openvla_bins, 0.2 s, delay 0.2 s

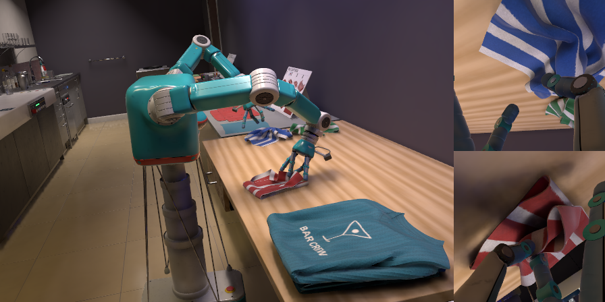R 237 82 1468, -43 90 -1, -82 -40 -41, 0, tips 0 -1 123, 83 0 119, 0 8 129, -76 0 122. L 162 -150 2014, 48 88 7, -38 13 92, 39, tips 0 26 123, 96 0 108, 0 -26 123, -96 0 108. Base. Camera 1357, -11 -95 -29

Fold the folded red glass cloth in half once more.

128 128 128 128 128 128 2 128 94 142 135 128 123 128 167 151 116 128 119 128 128 128 128 128 128 79 128 128 128 128 128 128 128 128 128 128 128 128 128 128 128
